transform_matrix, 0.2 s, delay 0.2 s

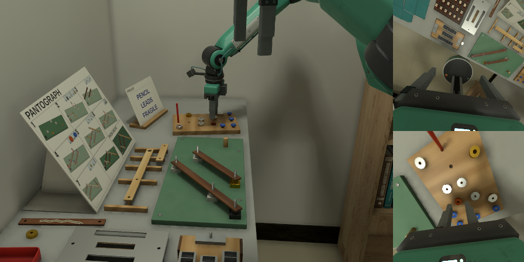R 372 -616 840, 0 -1 -100, -46 -89 1, 31. L 493 73 1237, 0 0 -100, 0 -100 0, 110. Base. Camera 723 698 1361, -20 -90 -40, -98 21 0
right matrix: 0.888 -0.460 -0.001 0.372 -0.460 -0.888 -0.012 -0.616 0.005 0.011 -1.000 0.840; gripper: 0.031
left matrix: 1.000 0.000 -0.002 0.493 0.000 -1.000 0.002 0.073 -0.002 -0.002 -1.000 1.237; gripper: 0.110
base: 0.000 0.000 0.000

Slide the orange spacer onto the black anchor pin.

right matrix: 0.888 -0.460 0.000 0.371 -0.460 -0.888 -0.012 -0.616 0.006 0.011 -1.000 0.813
